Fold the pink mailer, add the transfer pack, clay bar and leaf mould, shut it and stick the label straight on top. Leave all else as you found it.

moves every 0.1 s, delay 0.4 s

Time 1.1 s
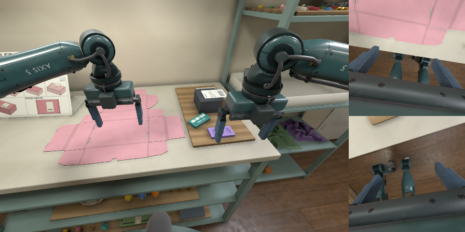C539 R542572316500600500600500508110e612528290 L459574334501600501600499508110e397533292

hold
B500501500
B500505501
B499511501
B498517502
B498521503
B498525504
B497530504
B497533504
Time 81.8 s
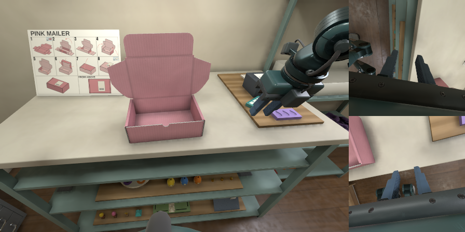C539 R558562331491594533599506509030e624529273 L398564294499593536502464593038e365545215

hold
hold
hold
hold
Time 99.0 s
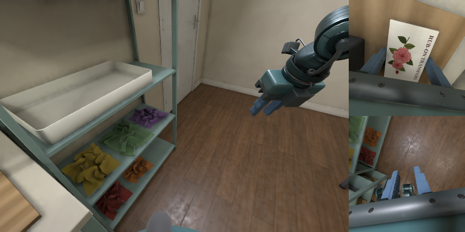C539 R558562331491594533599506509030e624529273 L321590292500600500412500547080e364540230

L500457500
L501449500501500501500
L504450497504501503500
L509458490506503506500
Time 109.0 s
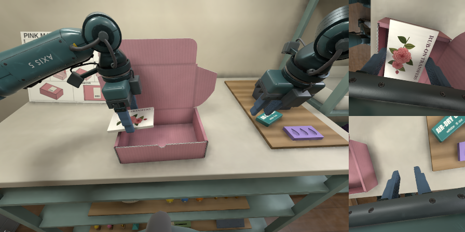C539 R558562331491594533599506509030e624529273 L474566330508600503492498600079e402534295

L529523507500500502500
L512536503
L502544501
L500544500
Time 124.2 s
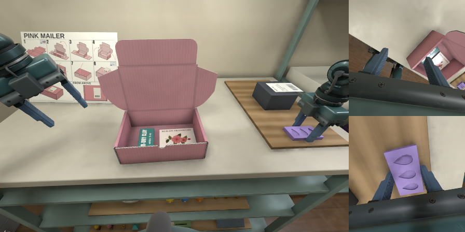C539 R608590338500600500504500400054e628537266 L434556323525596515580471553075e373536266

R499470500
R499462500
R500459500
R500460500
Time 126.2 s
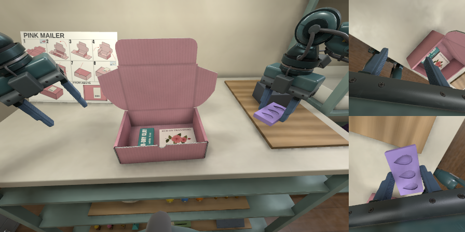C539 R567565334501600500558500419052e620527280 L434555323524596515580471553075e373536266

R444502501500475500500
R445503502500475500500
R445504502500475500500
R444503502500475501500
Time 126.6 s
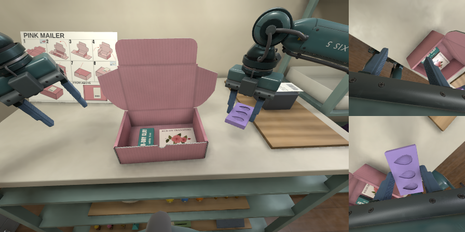C539 R543566332500600500583500444052e609524292 L434555323524596516580471553075e373536266

R445504502500475501500
R449506502501477501500
R463518501501483500500
R479530501500490500500e483511507
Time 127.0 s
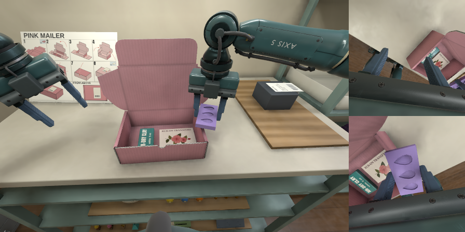C539 R520567333501600499597499477052e591522305 L434555323524596515580471553075e373536266

R492540501
R499543501
R501536500
R501525500501500500518
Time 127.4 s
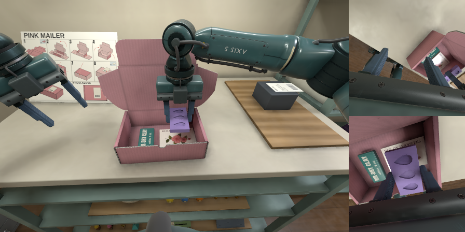C539 R501572333500600500600500506052e574524312 L434555323524596516580471553075e373536266

R500512500
hold
hold
R500497500
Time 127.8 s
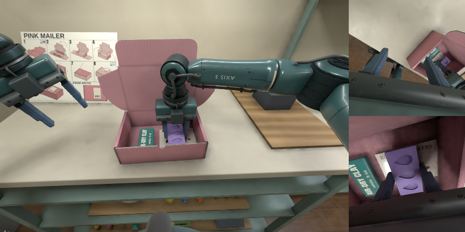C539 R500589334500600500600500508052e573531313 L434556322524596515580471553075e373536266

R500483500
R500467500
R501455500500500501500
R504451499500500502500 L501499502501501500500
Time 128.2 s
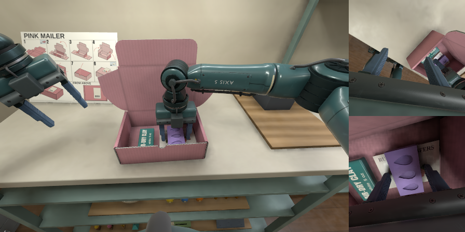C539 R500591334500600500600500508070e573533314 L434556323525596516580471553075e373536266

R514452497501500504500 L505493511505509499500
R523455496503500506500 L510487520510518499500
R530459496504500509500e540486482 L513484525513522499500
R532461497504498510500 L513483525513523498500
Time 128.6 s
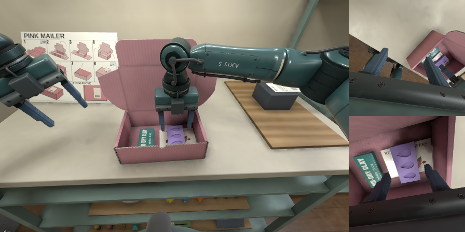C539 R500576334499600500600501508070e573527313 L434556323525596516580471553075e373536266

R531465505506495511500 L512483524513523498500
R529469515508492513503 L513483525513523498500
R528474528511487515500 L513484525514523499500e509496512
R526478538514483516504 L513484525514523499500
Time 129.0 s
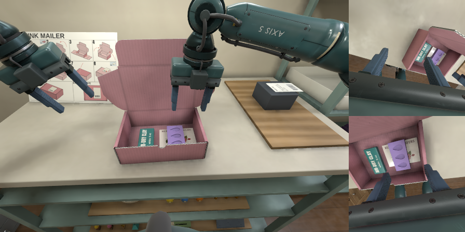C539 R510557332489599505599511508070e584520308 L438550331531593522589464527075e376536270

R524480543516482517500 L513483524514523499500
R522482540515483516500 L512484522512521498500
R515489526510489510500 L508490514508513499500
R506496510505495504500
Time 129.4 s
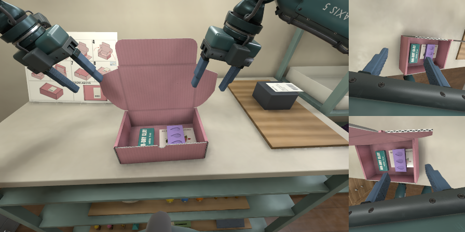C539 R522544340468594515593528525075e600521299 L443543341541587527591460488075e380535276

hold
L499500500500500500500
hold
hold
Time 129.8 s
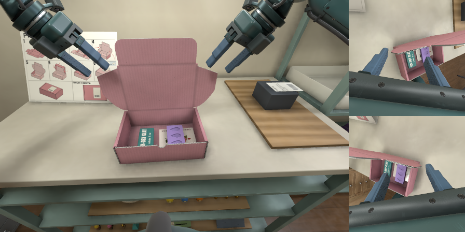C539 R530538354448582522579537548076e607528295 L448537348549582528584463461075e384534281

R490513502499501500500 L507513503
R482526505500502500500 L514525506500499500500
R480530507500502500500e495508506 L515529508
R485523506500501500469e495504505 L512522506500499500470
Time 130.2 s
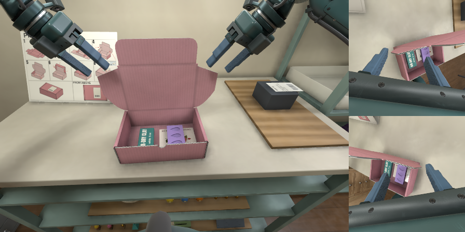C539 R530538354447582523579537549076e607529295 L448537348550582528584463461075e385534281

R491512503 L507512502
L503505501
hold
hold
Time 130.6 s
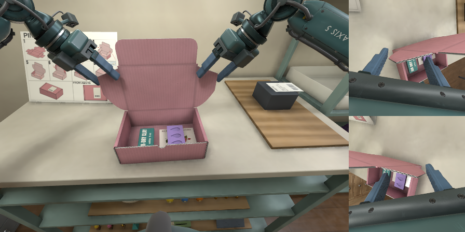C539 R524548356448582523580537547076e606532297 L452547351549582529585463462075e385538282

L499500500
R500500499500502499491 L499500499500499501490
R501500496500508495500 L498500496500492505500
R502500493500513491491 L498500493499486509488
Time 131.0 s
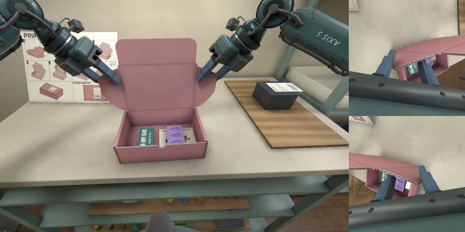C539 R522550356448582523580537547045e605532298 L454549351549582529585463462046e386539283

R502500491499515488500 L499499491498484512500
R502500491498515487490 L500499491497484513490
R501499490497513488500 L501500490496486512500
R501500490496511488490 L501500489494488511490
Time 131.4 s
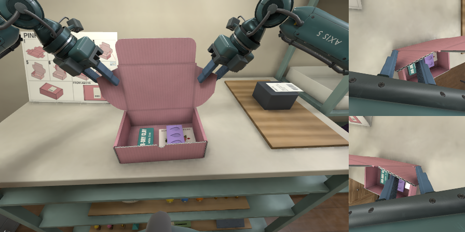C539 R523550355454584527585534541033e605531298 L453549350543584532589466468034e386538283

R498500490495509489500 L503500489493490510500
R499500491494508489491 L503500490492491510491
R496500490493505490500 L506500491491495509500
R495500491492503491492 L507500492491497508493e516485509
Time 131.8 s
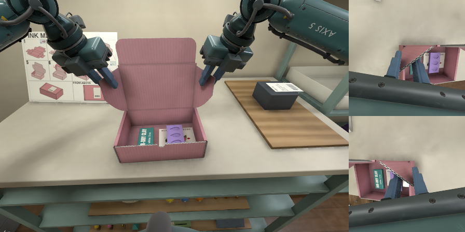C539 R522550351474591531595519523021e600525300 L454549346522591534597481488021e388533285

R492500492491503493500 L509500492491496506500e516480507
R492501492491506493495 L510500493490492505495e518476506
R490501493491512495500 L512500495490487504500e520476506
R490501495491516496500 L511500497491484503500e520478505
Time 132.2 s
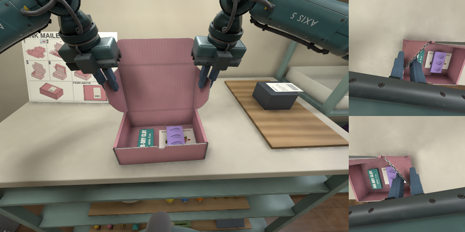C539 R520550347489596525599508515011e593520303 L457549342508596525600492498011e395528289

R493501497494512498500 L507500498494488501500e513484502
hold
L500500500499499500500
L500500500
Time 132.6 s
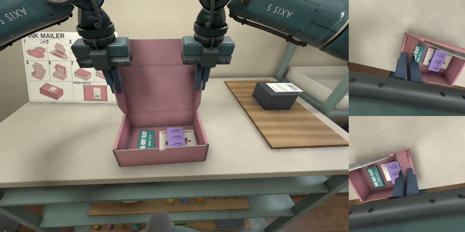C539 R516550344498599514600501502004e584517306 L462549340499599514599499512004e402519292

R500501499 L500501499500500500500
R500503494505500501500 L501503494505500500500
R500506489511500501500 L501505489512500501500
R501509486517500501500 L502509485517500501500
R501512484520500502500 L502511484520500502500
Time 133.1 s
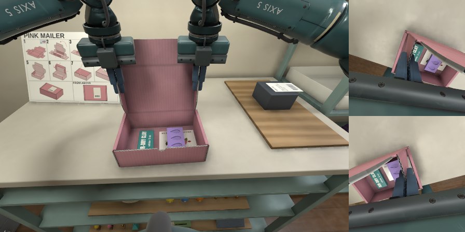C539 R515550344501599511600500495003e581515307 L463549339498599510598500519003e405515292

R501515484522500502500 L502514484522500502500
R501517484523500502500 L502516484523500502500
R501518486523500502500 L501518485522500502500
R501519488521500502500e505502498 L501518487521500502500
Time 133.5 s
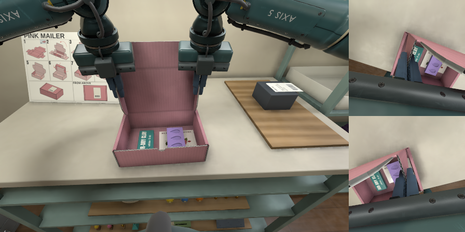C539 R515552340500597525600502496003e586516305 L463550336497597525598498519003e399515289

R501517491518500501500 L501517490518500501500
R500514494514500501519 L501514493514500501500
R500509497508500501500 L501509496507500501500
hold
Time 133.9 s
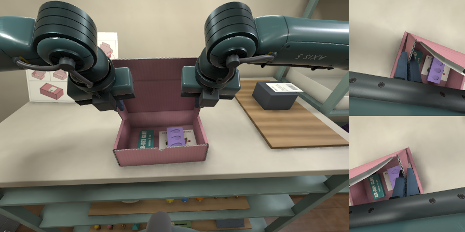C539 R516557333497582557600506497003e593517302 L464556329494582556598494518003e393517285

R500501500
R500498498499500500509
R502487486499500501500
R506477476497501504508
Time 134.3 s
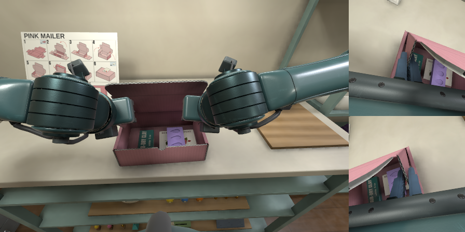C539 R516563330496568573600508498013e592518303 L464561325493568573598492517003e392519285

R514480482490502514500
R521489494482503524509
R525495500478503529500
R524496502477503530509
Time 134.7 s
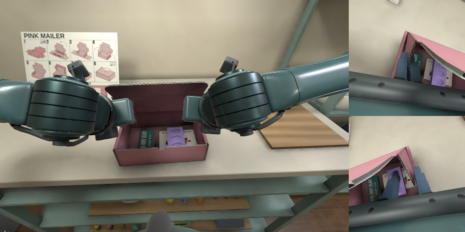C539 R516561327495569572600508498031e593517302 L464562325493568573598492517003e393519285

R519497503477503530500
R514499504478503530509
R507501505478503530500
R503502506477504530509
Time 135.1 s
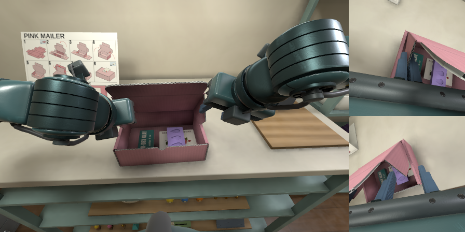C539 R524555323476579557593536490047e611523289 L464562325493568573598492517003e392519285

R500502506477504530500
R498503505478503530509
R495503505478503530500
R492502505477503530509
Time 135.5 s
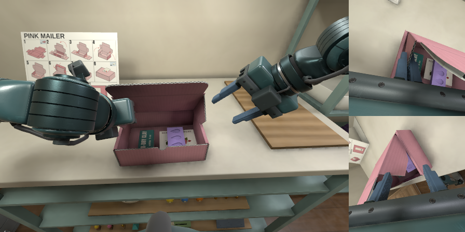C539 R530554324443575533569565469065e625535272 L464562325493568573598492517003e392519285

R490502505477503530500
R491502505479503528500
R495501503487502518500e500507500
hold
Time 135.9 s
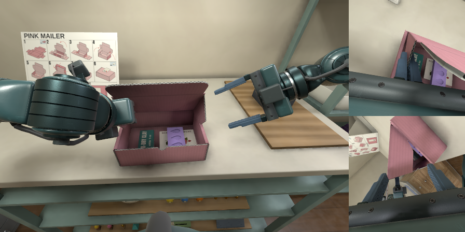C539 R529555327416552515535574443082e628541266 L464562325493568573598492517003e393519285

hold
R499500500500500500500
hold
hold
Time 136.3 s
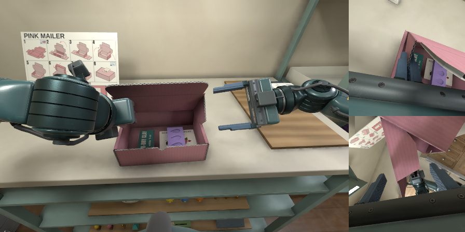C539 R526557329403521509507563423090e628546266 L464562325493568573598492517003e393519285

R488503501500500500496
R475506503500500500491
R468507504
R471506503500500500466
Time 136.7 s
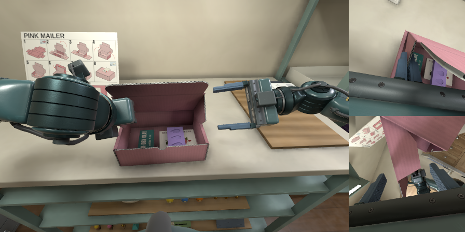C539 R526556329402520509506563423090e628545266 L464562325493568573598492517003e393519285

R482504502
hold
hold
hold
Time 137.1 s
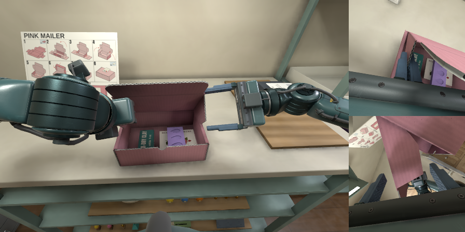C539 R518558330402520509506563423090e625547272 L464562325493568573598492517003e393519285

R500500500
L500501501500500500519
hold
hold
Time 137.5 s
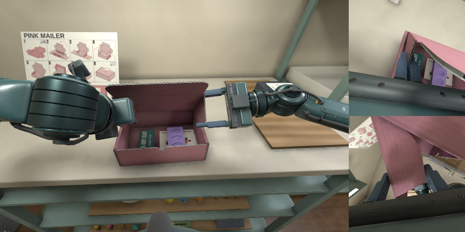C539 R513559330402520509506563423066e623548275 L464562325493568573598492517003e393519285

hold
L500497498500500500508
L499485486499499499500
L495473476498496498500
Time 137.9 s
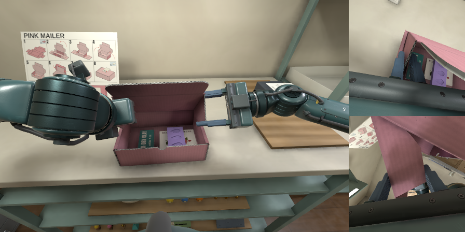C539 R513559330402520509505563423065e624548275 L464562325493568573598492516017e393519285

L480471480493489495500
L467475492488481492505
L468474508484475490500e490491485
L479471519482472489506e505486498
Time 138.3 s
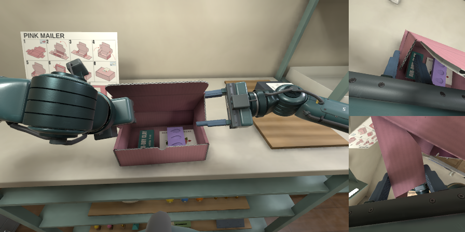C539 R513559330402520509505563422065e624548275 L464560323493569572598492517030e392518284

L491470526482471488500e518477505
L500471527482471488511e527469507
L514478523482471487500e536467510
L528486517483471486514e540476515
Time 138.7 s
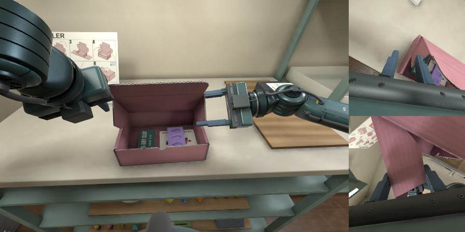C539 R513559330402520509505563422065e624548275 L454548319485580558590486541035e388513278

L536492513484471485500e539489519
Re500497500 L540494511484471483515e535499521
L545498508483471484500e536504522
L550500505482472487516
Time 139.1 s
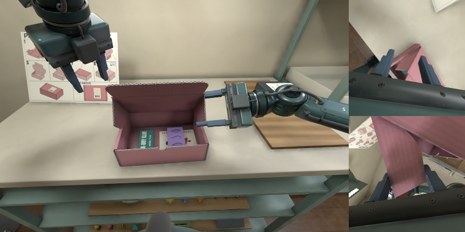C539 R513559330402520509505563422065e623548275 L454537329484595527563489577052e398502280

L553503502481474490500
L552503500482476492500
L533503500489485495500
L512501500496494498500
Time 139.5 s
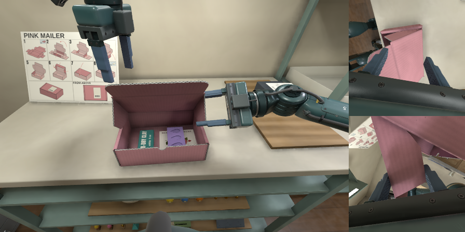C539 R513559330402520509505563423065e624547275 L471534334501600498523502597075e414499289

L500500500
hold
L500501499
L501506492
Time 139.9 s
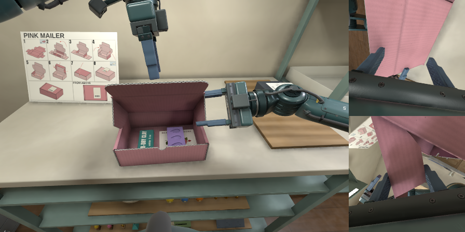C539 R513559330402520509506563423065e623547275 L490535334516596476493525597088e429503296

L502512485499500501506
L501516484496500501500
L501518488494500500508
L501521490494501499500
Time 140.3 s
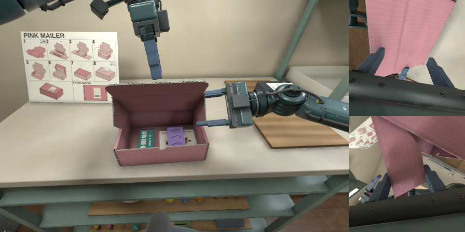C539 R513559330402520509505563423065e624547275 L490535334517596476493525596088e429503296

L500524492495501500503
R501499502498501500490 L499525497497500500500e495509503
L499526500497500500500e497509504
L499523503499501500497
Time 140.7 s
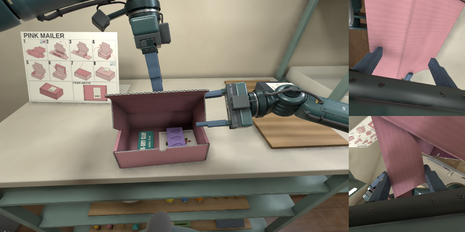C539 R513559330402520508506564423065e623548275 L491541328516595472492530595096e426506296

L499520505501501501489
L499515506504501501500
L499512506506500501491
L499510506507500501500
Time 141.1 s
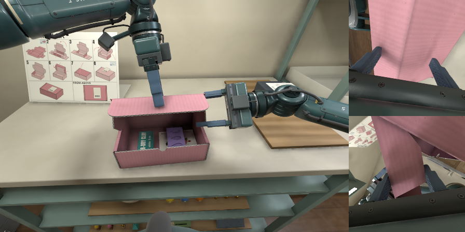C539 R513559330402520508506564423064e623548276 L491549326517592465492536593100e424510298

L499509505507500501490
L499508505506500501500
R500499500499500500514 L499507504504500500500
R501500500 L499506504503500500500
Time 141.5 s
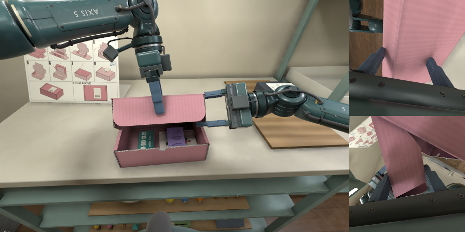C539 R513559330402520509506564423064e623548275 L491555328517593469493533594083e423512299

R503500499499500500517
R514498498 L499503502502500501500
R527495497 L499504501504500501497
R534493497 L500510497512500501500
